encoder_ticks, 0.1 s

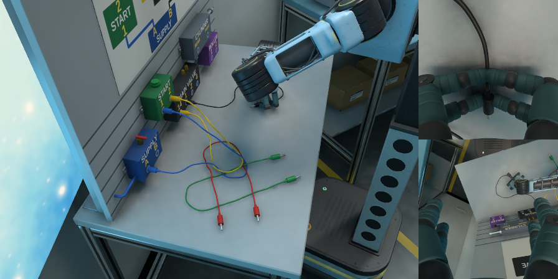R joints 164 18 -105 76 157 -115 -26, 279 -61 610, 0 0 -100, 0 100 0, 112, tips 19 -66 131, 19 66 131, -19 66 131, -19 -66 131. L joints 58 43 -96 114 54 -78 37, 351 132 -10, 3 4 -100, -76 65 1, 0, tips 19 4 106, 19 -6 106, -19 -12 107, -19 12 107. Torso joints 793. Base. Camera -96 1108 835, 43 -59 -68, -85 -53 -7
3911,2248,848,2908,3839,736,1755,112,19,-66,131,19,66,131,-19,66,131,-19,-66,131,2702,2535,960,3346,2662,1165,2467,0,19,4,106,19,-6,106,-19,-12,107,-19,12,107,793,0,0,2048

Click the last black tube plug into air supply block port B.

3911,2247,848,2906,3839,735,1755,112,19,-66,131,19,66,131,-19,66,131,-19,-66,131,2707,2543,962,3357,2666,1157,2466,0,18,-10,92,19,15,83,-19,11,82,-19,-11,82,793,0,0,2048
